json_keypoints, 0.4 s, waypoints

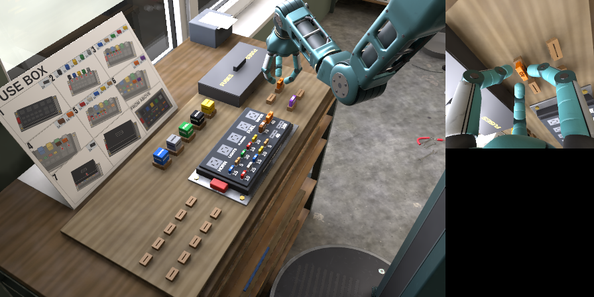R 381 -343 59, 0 1 -100, -35 94 1, 28, tips 0 -22 153, 20 11 152, -19 11 152. Base. Camera 192 638 756, 25 -66 -71, -94 -35 -1
{"arm": {"points": [381.8, -343.6, 178.6, 389.7, -365.0, 58.3, 373.2, -320.2, 58.8], "thumb": [0.0, -21.6, 152.5], "index": [19.6, 11.3, 152.4], "middle": [-19.4, 11.2, 152.3]}, "base": [0.0, 0.0, 0.000]}

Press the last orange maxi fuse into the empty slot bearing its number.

{"arm": {"points": [383.0, -341.8, 168.6, 391.6, -364.4, 48.6, 375.1, -319.4, 48.5], "index": [19.4, 11.3, 152.4], "middle": [-18.9, 11.3, 152.1]}, "base": [0.3, 0.0, 0.000]}
